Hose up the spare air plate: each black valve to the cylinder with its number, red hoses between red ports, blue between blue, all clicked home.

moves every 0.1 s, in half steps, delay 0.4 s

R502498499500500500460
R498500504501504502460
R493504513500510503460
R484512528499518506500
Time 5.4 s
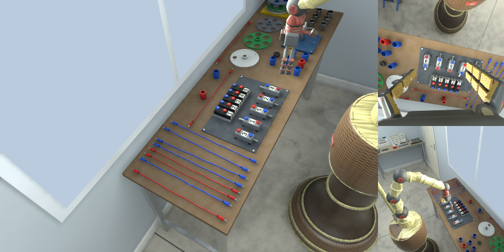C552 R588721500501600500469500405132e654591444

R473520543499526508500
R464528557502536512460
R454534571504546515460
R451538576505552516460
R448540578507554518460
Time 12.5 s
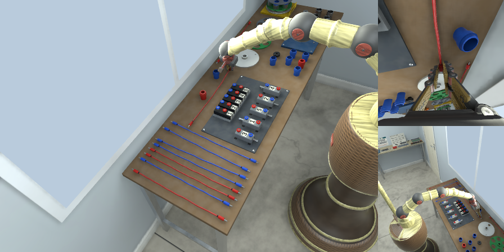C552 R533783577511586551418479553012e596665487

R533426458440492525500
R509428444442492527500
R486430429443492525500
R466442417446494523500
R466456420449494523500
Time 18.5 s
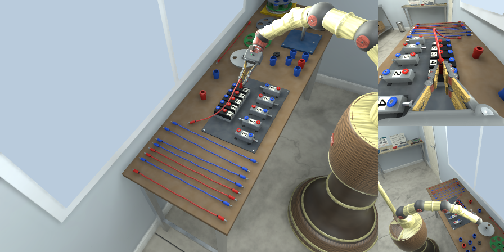C552 R545775535453549427416500554013e622675515

R519470523
R531454542
R537450552
R534456545
R524470532
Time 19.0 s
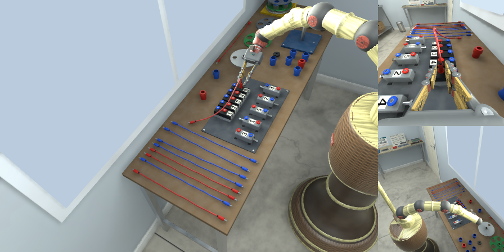C552 R546775536453549426416500554023e622675516

R510484512
hold
R502496496
hold
hold
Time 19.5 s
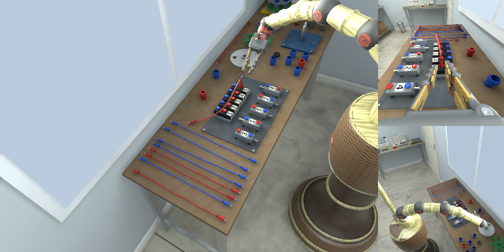C552 R553765548452549427416500554023e628673519

hold
B502499500
B508496500
B516493500
B523490500
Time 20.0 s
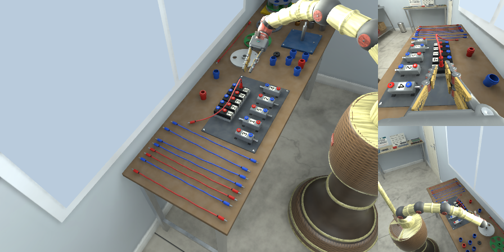C552 R554764548453549427416500554023e628673520

B528487500
B531485501
B531486501
B528487500
B522490500
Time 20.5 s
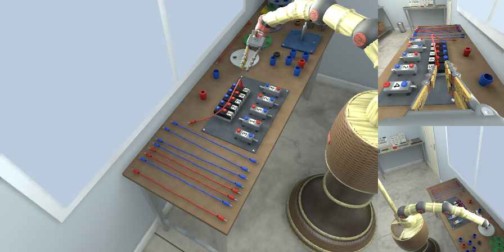C552 R548764554453549427416500554023e620674527

B515493500
hold
hold
hold
hold
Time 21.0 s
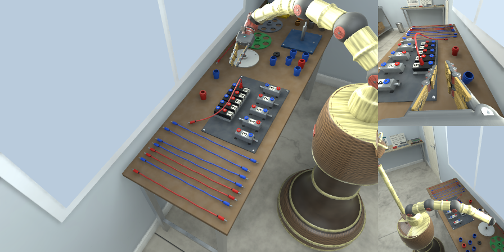C552 R537764564453549426416500554023e611673535

hold
hold
hold
hold
hold
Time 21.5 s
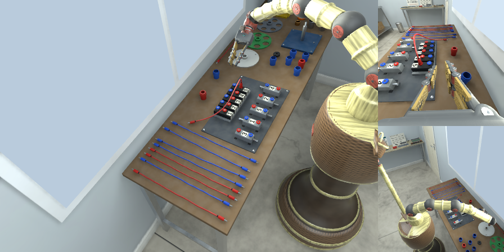C552 R536764564453549427416500554023e610673536

R498496488504494499500
R492496478507488497500
R485494463513478494500
R481492448518470493500
R479490432523460494500
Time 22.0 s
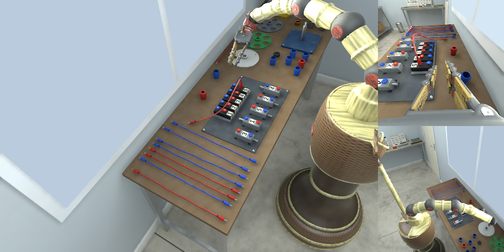C552 R536764565453549427416500554023e610673536

R477492421528452493500
R473492416532450495500
R467490418533450499500
R463490422531450503500
R460492425531450503500
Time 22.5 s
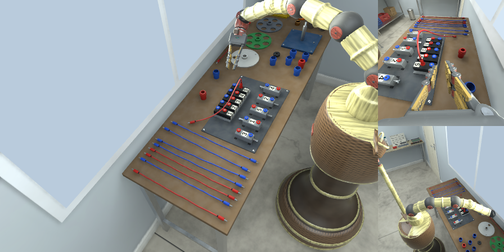C552 R531764555472560425406498534023e601668530

R451492427531452506500
R443490430532450510500
R436492434530450515500
R428492437528450516500
R423492439526448520500
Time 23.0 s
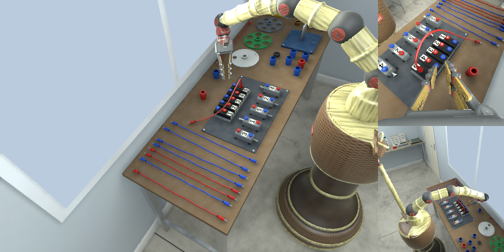C552 R522763534504580440401496488023e586655511

R421492440524448524500
R427494438523450525500
R434498435520450528500
R442500431517450530500
R446502430514450533500
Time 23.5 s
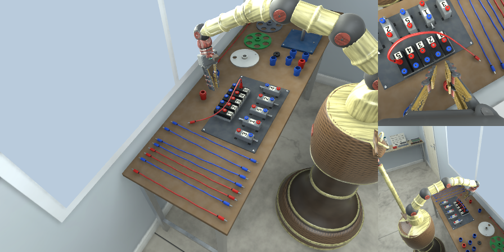C552 R503762518514594469418494443023e575648491

R451504429511448532500
R453508430508450532500
R459520433504454533500
R465530444501460530500
R481540467499474518500
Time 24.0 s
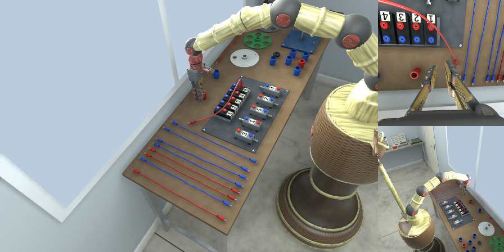C552 R485762500499599490456491411023e572641474

R493542488499488508500
R503534500
R504520502
R504506502
hold
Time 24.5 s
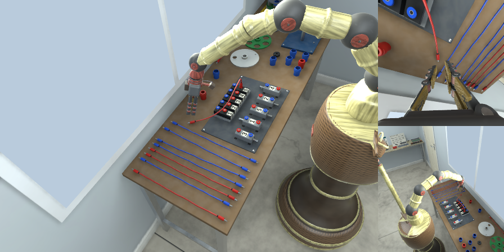C552 R474769485478597491495489401023e572640467

hold
hold
hold
R503498503
R504498505498500501500
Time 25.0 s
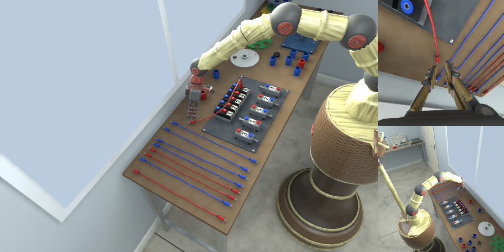C552 R474774484477597490497489401023e571644467

R504498505
hold
hold
R504508502
R505522503
R508538507500502500500
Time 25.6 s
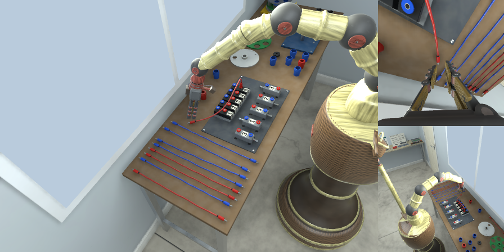C552 R474775485477597489497488401023e571644468

R506542508
R505540503
R504530502
R503518500
R504512502
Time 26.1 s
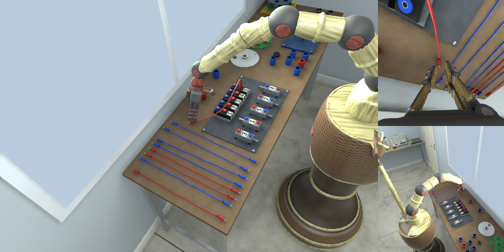C552 R474781486477597489496488401023e570647468

R503504500
hold
hold
hold
hold
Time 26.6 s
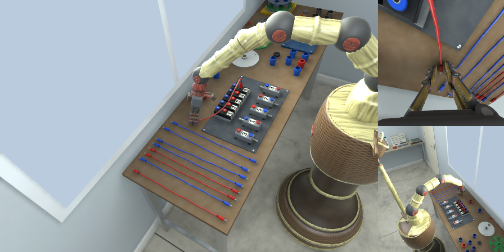C552 R475788486477597489496488401023e568652469

R501496502
R500496503500500500477
hold
hold
R503498500
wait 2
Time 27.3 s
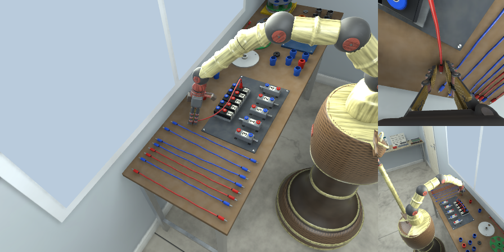C552 R474788486477597490496488401023e568652469

hold
R503496500
hold
hold
R503494500
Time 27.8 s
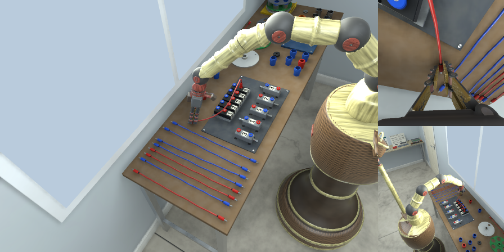C552 R474788486477597490496488401013e568653469

R503484500
R503470500
R501448502
R504430502
R508408501499498498500
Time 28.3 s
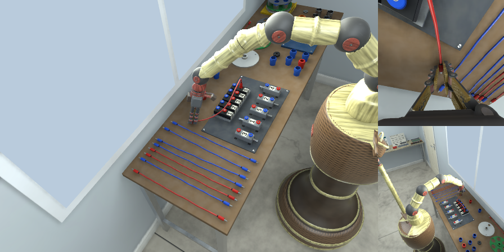C552 R474788486477597490496488401012e568652469

R517396502500494497500
R544396503501480492500
R574408502503468485500
R599424502505458481500
R611436500506450479500
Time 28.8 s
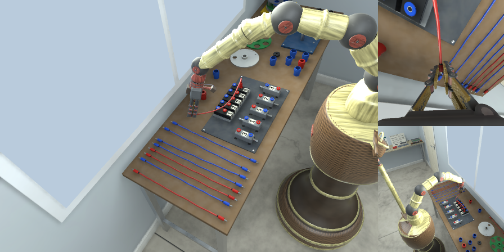C552 R475771486477597489497488401012e572643468

R612448499510446477500
R607458498514446473500
R597470496517446471500
R589478495520446474500
R582488496523446474500
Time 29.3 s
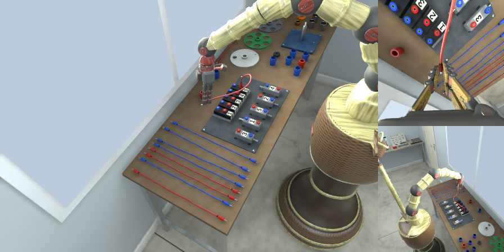C552 R500750486496599490534492406012e587622465

R577494497525446477500
R574500496526448479500
R573502495531448480500
R572508496533448484500
R569514496533450486500
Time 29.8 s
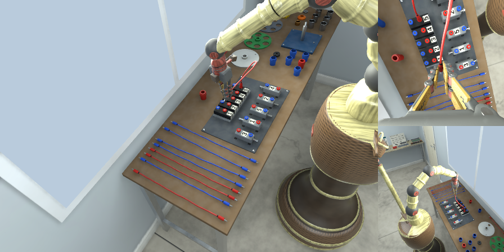C552 R522745484519597512572495431012e593615456

R569522496535450490500
R567528497536450491500
R566532498537452495500
R561536502536454499500
R553540508534462501500
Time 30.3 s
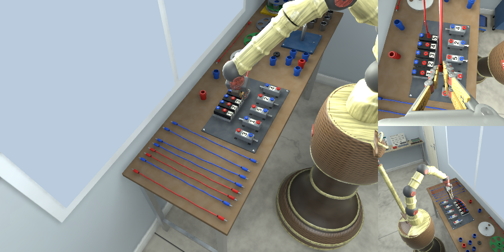C552 R538747483519588545594497465012e598612447

R541544516532470502500
R523544522528480503500
R511544527524488504500
R505536529521494504500
R503530526515498503500
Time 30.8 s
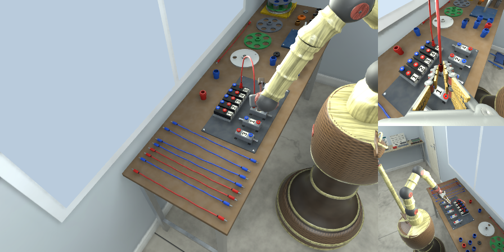C552 R553757483497567574600499504012e603616437

R502518519510500502500
R503510513507500502500
hold
R503500503
hold
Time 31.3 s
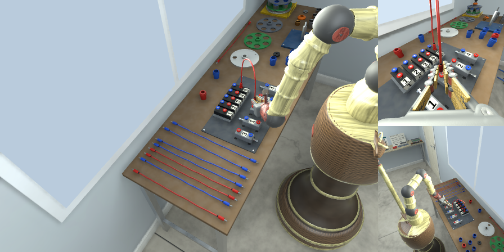C552 R555767490490552585599500512012e595630434

hold
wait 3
R504500499502500499500
R503502497504500499500
R503506497507500499500
R503508497507500499500
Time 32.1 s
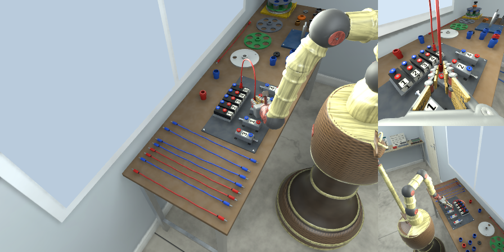C552 R555769491489550586599500512012e593634434

R505508496506500501500
R503506497
R501506502
R502506506500500500500
R501506507
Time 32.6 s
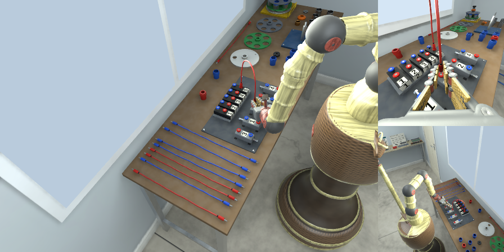C552 R555771490490546588599499512012e590637432

R501508507
R503510503
R503510500
R504512499
R506516501496500498500
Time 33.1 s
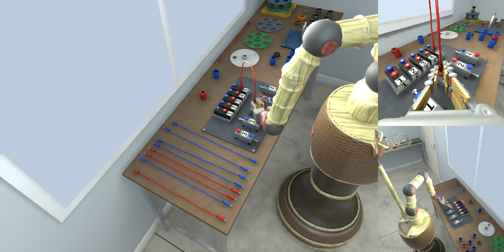C552 R555773490490545589599499512012e588640432

R507520502493500498500
R510526502490500498500
R511530504489498496500
R511528504
R511530504
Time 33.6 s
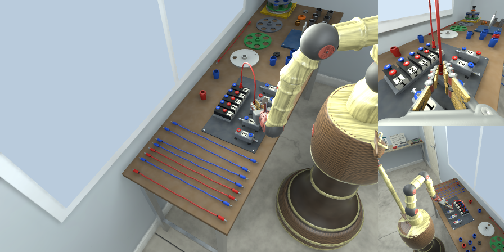C552 R555775490490544589599499512012e587643432

R511526504
R507512502493502498500
R504498502497502500500
R504494502
hold
